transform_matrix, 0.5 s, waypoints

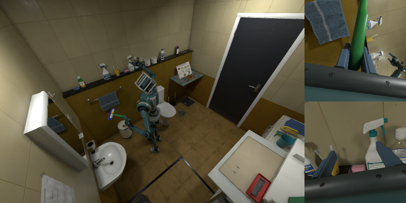R 398 -535 679, 84 -55 5, -55 -84 -1, 88. L 380 188 166, 72 -63 29, -47 -14 87, 23. Base. Camera -305 1168 1374, 19 -73 -66, -98 -19 -7
right matrix: -0.050 -0.547 0.836 0.398 0.023 -0.837 -0.547 -0.535 0.998 -0.008 0.054 0.679; gripper: 0.088
left matrix: 0.506 -0.475 0.720 0.380 0.766 -0.136 -0.628 0.188 0.396 0.870 0.295 0.166; gripper: 0.023
base: 0.000 0.000 0.000

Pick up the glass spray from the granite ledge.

right matrix: 0.000 -0.659 0.752 0.411 0.009 -0.752 -0.659 -0.628 1.000 0.007 0.006 0.678; gripper: 0.089
left matrix: 0.506 -0.475 0.720 0.380 0.767 -0.135 -0.628 0.188 0.395 0.870 0.296 0.167; gripper: 0.001
